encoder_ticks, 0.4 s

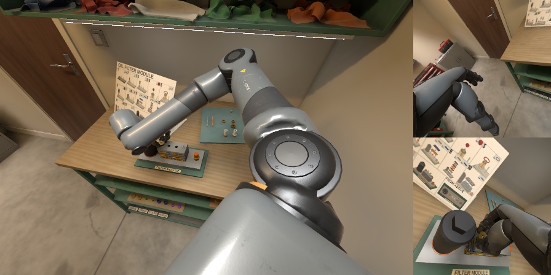R joints 78 63 -95 115 64 -97 151, 541 -246 116, 0 1 -100, 19 -98 0, 15, tips 14 30 123, 25 59 124, 6 64 125, -13 41 59. L joints 20 47 -7 128 39 -97 36, 544 273 253, 0 0 -100, -100 0 0, 96, tips 17 13 122, 29 -106 123, 6 -107 125, -18 -107 121. Torso joints 731. Base. Head -48 48. Camera 105 -57 624, 45 -50 -74, -74 -67 0
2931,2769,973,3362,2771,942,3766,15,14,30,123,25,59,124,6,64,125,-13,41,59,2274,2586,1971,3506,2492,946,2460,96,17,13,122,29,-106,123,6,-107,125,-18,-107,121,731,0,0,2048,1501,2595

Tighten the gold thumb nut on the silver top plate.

2926,2745,995,3327,2827,900,3828,0,20,52,115,24,51,121,6,51,119,-13,43,57,2272,2585,1972,3510,2492,944,2461,96,17,13,122,29,-106,123,6,-107,125,-18,-107,121,731,0,0,2048,1502,2595
